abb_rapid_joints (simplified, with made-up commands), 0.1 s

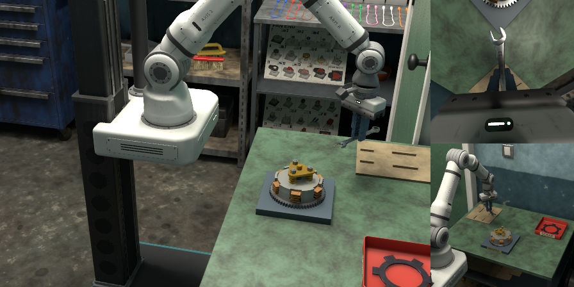R joints 1 34 100 0 46 -52, 607 -7 133, -1 0 -100, -79 62 0, 13. Torso joints 509. Base. Camera 555 -1464 890, -20 85 -49, 97 24 1
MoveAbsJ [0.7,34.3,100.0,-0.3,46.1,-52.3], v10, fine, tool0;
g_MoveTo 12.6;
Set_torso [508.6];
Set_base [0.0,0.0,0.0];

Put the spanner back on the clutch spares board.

MoveAbsJ [-5.4,37.3,94.8,0.3,48.4,-58.7], v400, fine, tool0;
g_MoveTo 0.0;
Set_base [-0.2,0.0,0.0];
